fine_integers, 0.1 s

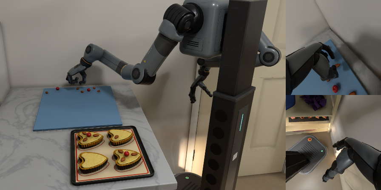R 152 -184 782, -54 4 -84, 83 20 -52, 96, tips 17 -13 122, 29 106 123, 6 107 125, -18 107 121. L 641 328 860, 7 -12 -99, -64 -77 5, 11, tips 17 -27 108, 26 -65 109, 6 -44 75, -13 -40 66. Base. Camera -616 1225 1432, 60 -70 -38, -75 -67 4
15183,-18370,78203,-16866,-20333,4417,9600,1684,-1270,12193,2906,10597,12349,560,10701,12461,-1797,10680,12108,64114,32773,86032,28670,-10373,1599,1103,1721,-2691,10801,2562,-6530,10935,560,-4358,7503,-1312,-4037,6630,0,0,0

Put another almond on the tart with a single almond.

15152,-18323,78225,-16871,-20336,4419,9600,1682,-1267,12194,2905,10593,12351,560,10697,12462,-1797,10676,12109,64067,32861,85840,28647,-10388,1673,1101,1715,-2707,10799,2591,-6582,10928,560,-4363,7475,-1332,-4045,6603,-2,3,-1
